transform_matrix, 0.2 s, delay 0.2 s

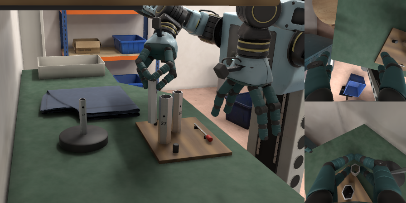R 562 101 198, 58 49 -66, 64 -77 -1, 0, tips 19 -9 129, 19 4 128, -19 16 131, -19 -16 131. L 486 335 165, 0 0 -100, 0 -100 0, 112, tips 19 66 131, 19 -66 131, -19 -66 131, -19 66 131. Camera 1014 790 436, -52 -79 -33, -84 54 3
right matrix: 0.512 0.636 0.577 0.562 0.411 -0.772 0.486 0.101 0.754 -0.012 -0.656 0.198; gripper: 0.000; thumb: 0.019 -0.009 0.129; index: 0.019 0.004 0.128; middle: -0.019 0.016 0.131; ring: -0.019 -0.016 0.131
left matrix: 1.000 0.001 -0.003 0.486 0.001 -1.000 -0.002 0.335 -0.003 0.002 -1.000 0.165; gripper: 0.112; thumb: 0.019 0.066 0.131; index: 0.019 -0.066 0.131; middle: -0.019 -0.066 0.131; ring: -0.019 0.066 0.131

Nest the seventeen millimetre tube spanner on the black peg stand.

right matrix: 0.625 0.315 0.714 0.600 0.200 -0.949 0.244 0.050 0.754 -0.010 -0.656 0.232; gripper: 0.002; thumb: 0.019 -0.011 0.130; index: 0.019 0.007 0.130; middle: -0.019 0.011 0.130; ring: -0.019 -0.011 0.130
left matrix: 1.000 0.003 -0.002 0.486 0.003 -1.000 -0.003 0.335 -0.002 0.003 -1.000 0.165
